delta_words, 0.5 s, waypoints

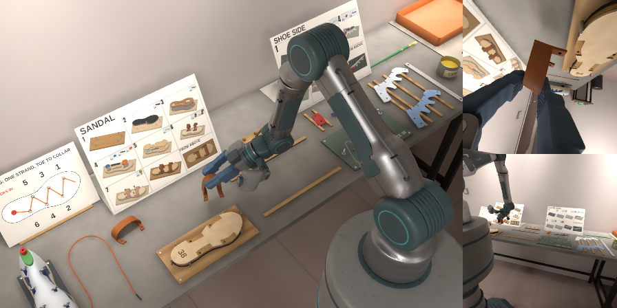R -64 1220 967, -79 58 -22, 26 0 -96, 27. Base. Camera 1354, 0 75 66, 100 0 0

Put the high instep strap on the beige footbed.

R left 18 up 11 near 71 cw 34 close 27 B500500500
